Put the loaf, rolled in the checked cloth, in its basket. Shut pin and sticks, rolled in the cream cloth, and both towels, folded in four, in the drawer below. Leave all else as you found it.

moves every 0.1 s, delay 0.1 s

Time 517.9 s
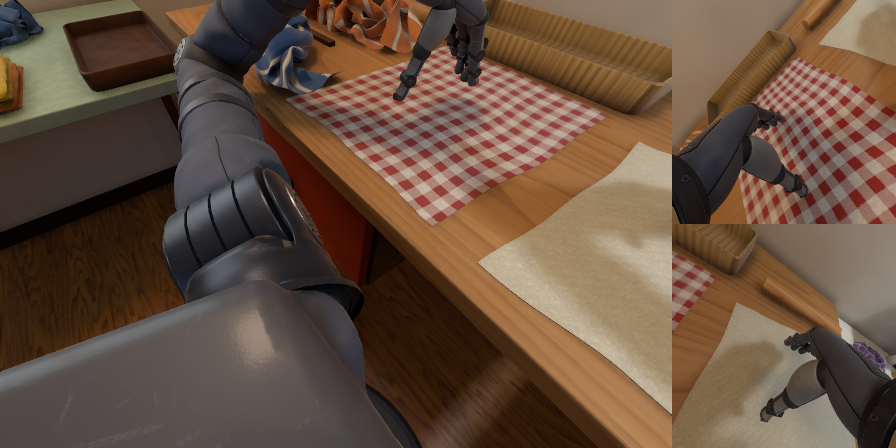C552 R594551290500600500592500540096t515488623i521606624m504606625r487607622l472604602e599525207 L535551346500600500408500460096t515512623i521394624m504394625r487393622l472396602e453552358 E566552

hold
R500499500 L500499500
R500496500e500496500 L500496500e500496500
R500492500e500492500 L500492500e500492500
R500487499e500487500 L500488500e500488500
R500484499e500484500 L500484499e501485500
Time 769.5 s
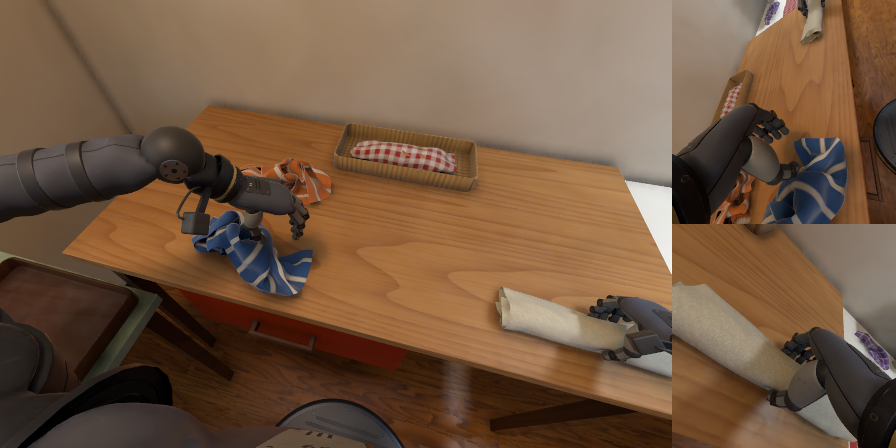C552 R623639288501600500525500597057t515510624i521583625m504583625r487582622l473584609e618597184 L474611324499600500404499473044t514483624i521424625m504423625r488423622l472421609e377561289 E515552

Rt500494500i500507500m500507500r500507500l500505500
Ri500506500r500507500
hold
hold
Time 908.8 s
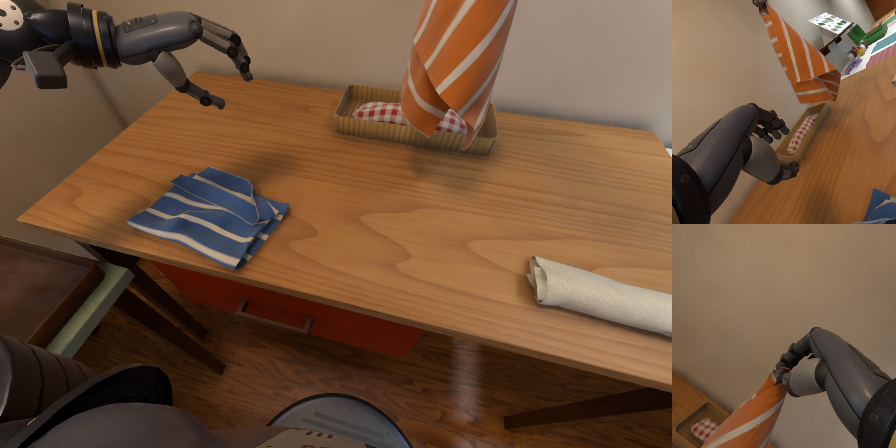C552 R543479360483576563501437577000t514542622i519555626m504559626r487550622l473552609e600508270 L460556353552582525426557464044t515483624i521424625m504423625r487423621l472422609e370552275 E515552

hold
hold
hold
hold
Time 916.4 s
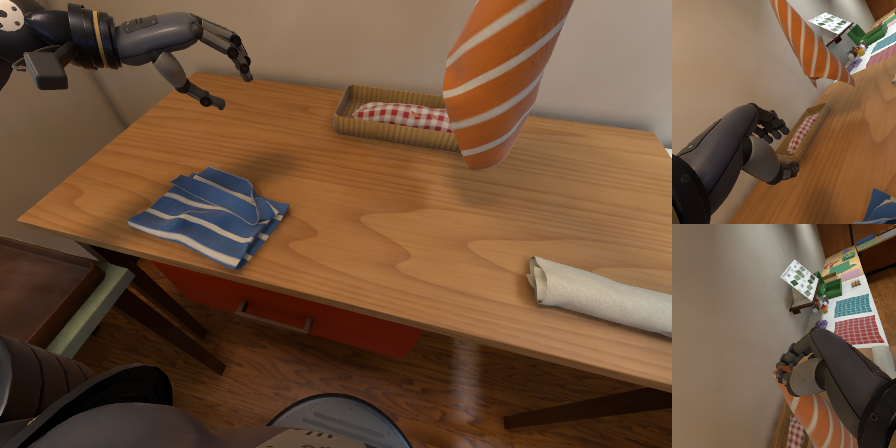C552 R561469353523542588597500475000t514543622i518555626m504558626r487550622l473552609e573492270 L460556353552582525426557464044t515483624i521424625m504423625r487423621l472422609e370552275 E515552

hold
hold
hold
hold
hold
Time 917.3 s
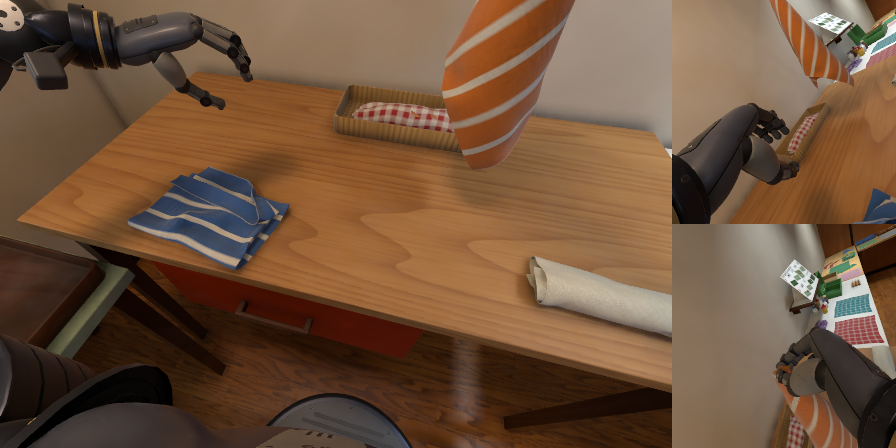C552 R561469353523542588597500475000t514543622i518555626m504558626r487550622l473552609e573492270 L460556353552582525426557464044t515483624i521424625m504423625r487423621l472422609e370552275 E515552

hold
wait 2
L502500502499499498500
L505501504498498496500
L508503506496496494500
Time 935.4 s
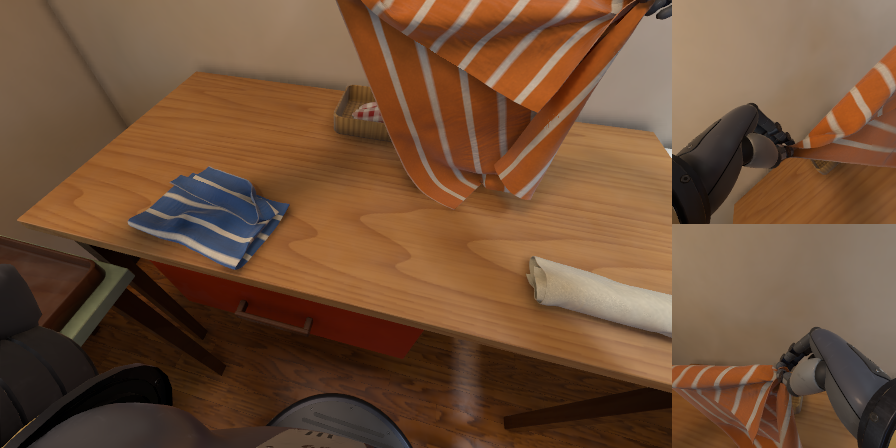C553 R592526351432559544532471590000t513543622i519555625m504558626r487550622l473552609e635545239 L500526374516594529454534418000t515459625i522448626m503450626r487453622l472451609e410510306 E515552

hold
hold
hold
hold
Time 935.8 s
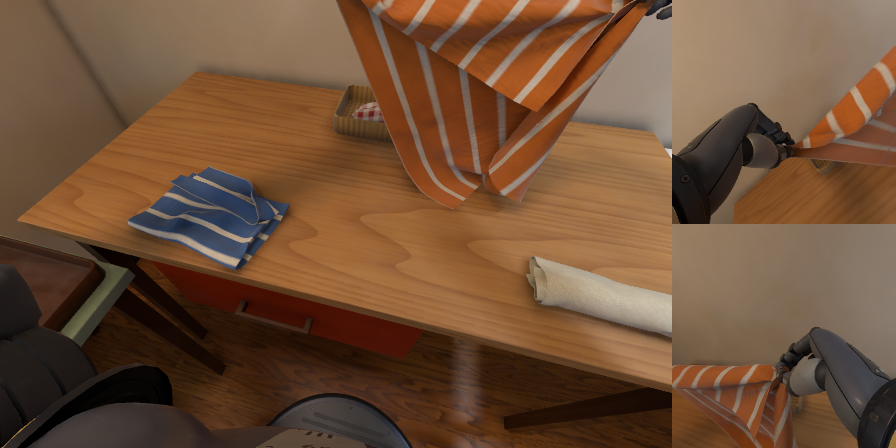C552 R592526350432559544533471590000t513543622i519555625m504558626r487550622l473551609e635545239 L500526374516594530454534418000t515459625i522448626m503450626r487453622l472451609e410510306 E515552

hold
hold
hold
hold
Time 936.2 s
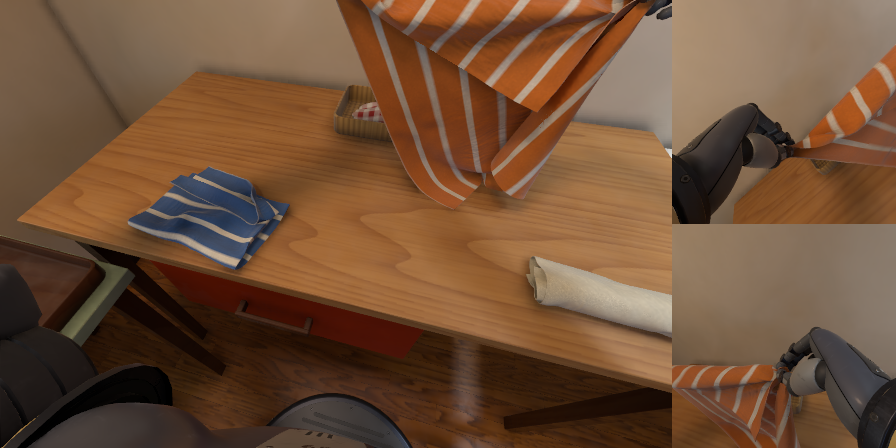C552 R592526350432559544533471590000t513543622i519555625m504558626r487550622l473551609e635545239 L500526374516594530454534418000t515459625i522448626m503450626r487453622l472451609e410510306 E515552

hold
hold
hold
hold
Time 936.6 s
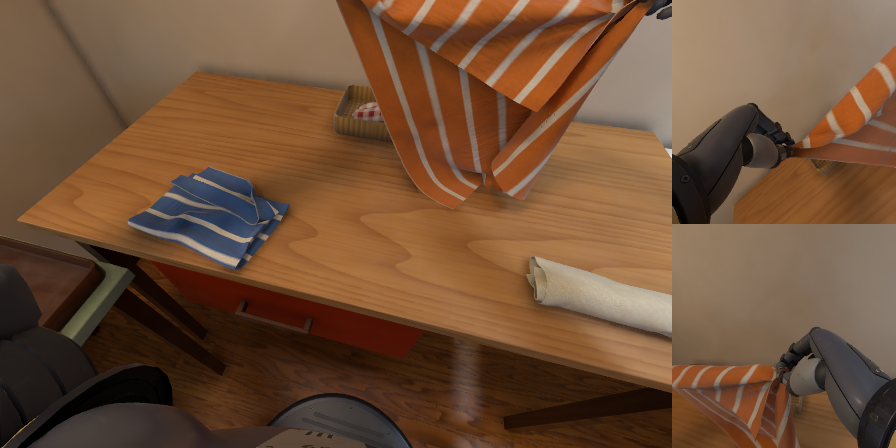C552 R592526350432559544533471590000t513543622i519555626m504558626r487550622l473551609e635545239 L500526374516594530454534418000t515459625i522448626m503450626r487453622l472451609e410510306 E515552

hold
hold
hold
hold
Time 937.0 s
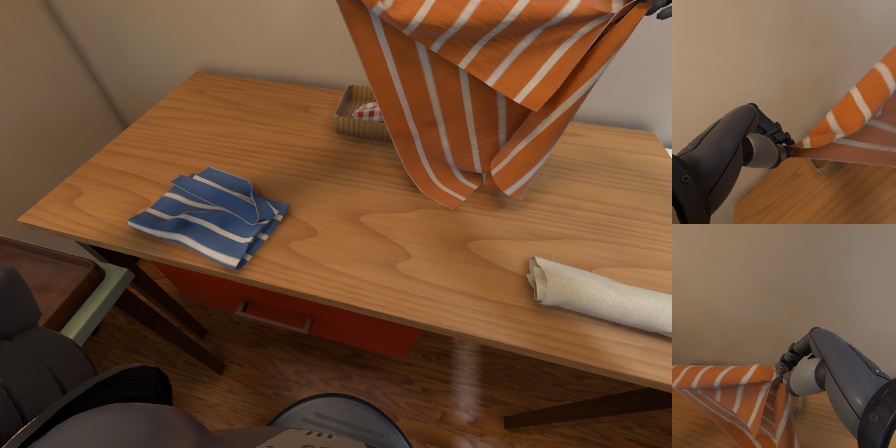C552 R592526350432559544533471590000t513543622i519555625m504558626r487550622l473551609e635545239 L500526374516594530454534418000t515459625i522448626m503450626r487453622l472451609e410510306 E515552

hold
hold
hold
R500496499 L500496500e500495498
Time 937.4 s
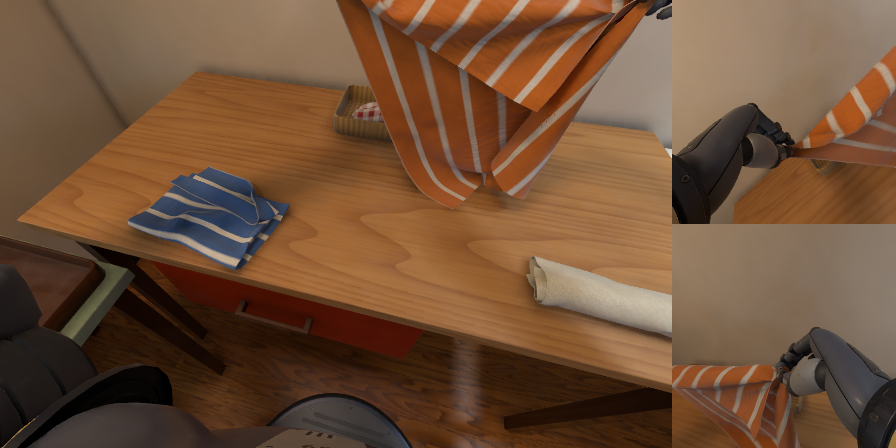C552 R592526350432559544533471590000t513543622i519555625m504558626r487550622l473551609e635545239 L500526374516594530454534418000t515459625i522448626m503450626r487453622l472451609e410510306 E515552

R500490499e500489499 L500490500e500489498
R500482500e500482500 L500482499e500483499
R500476500e499478501 L500477499e500479500
R500473499e499476502 L500473499e501477500
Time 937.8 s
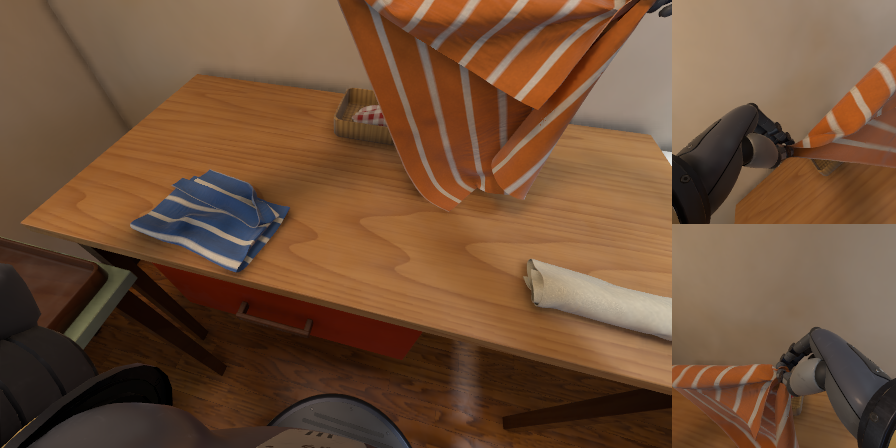C553 R592525350432558544533471590000t513543622i519555625m504558626r487550622l473551609e635544239 L500525374516594530454534418000t515459625i522448626m503450626r487453622l472451609e410510306 E515552

R500476499e500478501 L500476500e500478500
R500478500e500478501 L500478500e499478500
R500478500e500477500 L499478500e499478500
R500477500e500477500 L499477500e499478499
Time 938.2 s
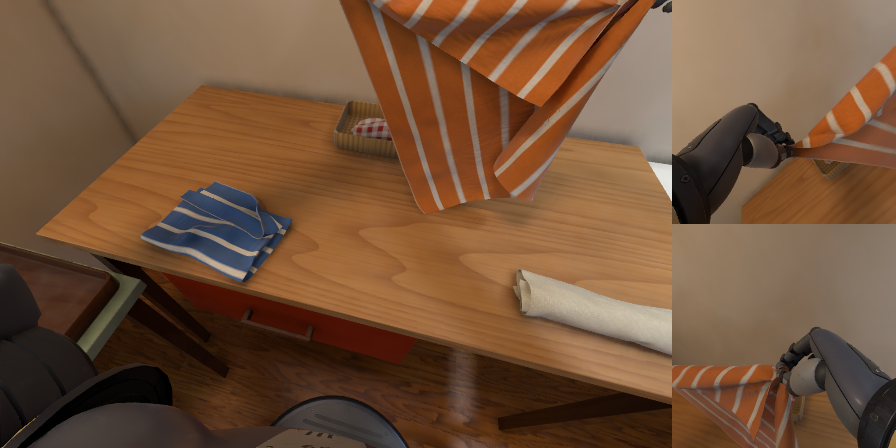C552 R592524350432559544533471590000t513543622i519555625m504558626r487550622l473551609e635544240 L500524374516594530454534418000t515459625i522448626m503450626r487453622l472451609e410510306 E515552

R500479499e500479500 L500479500e500479499
R500480500e500480500 L500480500e500480500
R500480500e500479500 L500480500e499480500
R500480500e500479500 L500480500e499479500
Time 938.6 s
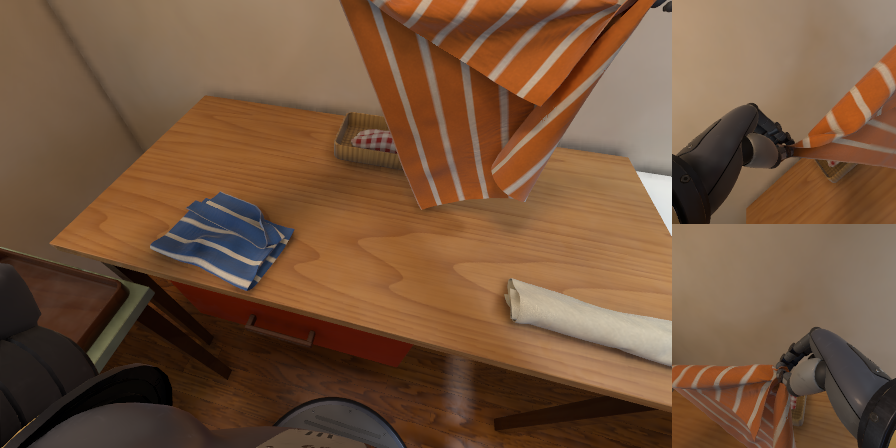C552 R592524350432559544533471590000t513543622i519555625m504558626r487550622l473551609e635544240 L500524374516594530454534418000t515459625i522448626m503450626r487453622l472451609e410509306 E515552

R500485499e501481498 L500485500e498480500
R500492499e501488498 L499492499e498488500
hold
hold
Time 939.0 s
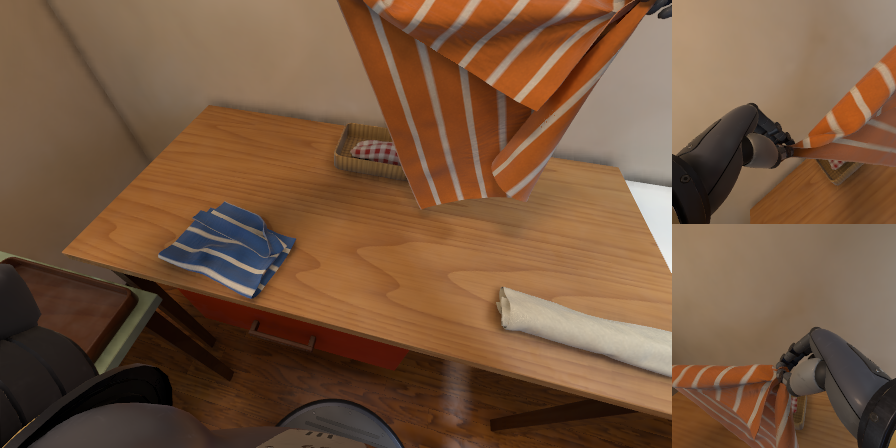C552 R592526350432559544532470590000t513543622i519555625m504558626r487550622l473551609e635545239 L500526374516594530453534418000t515459625i522448626m503450626r487453622l472451609e410510306 E515552

hold
hold
L500499500
hold
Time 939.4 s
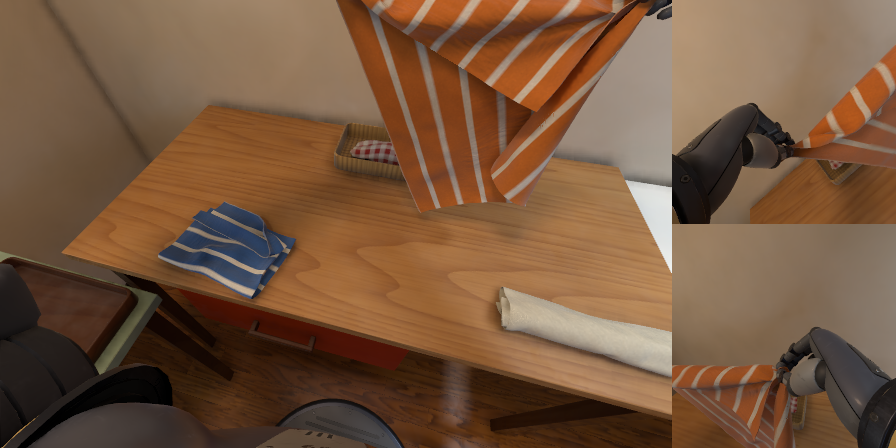C553 R592526350432559544533471590000t513543622i519555625m504558626r487550622l473551609e635545239 L500526374516594529454534418000t515459625i522448626m503450626r487453622l472451609e410510306 E515552

hold
hold
hold
hold
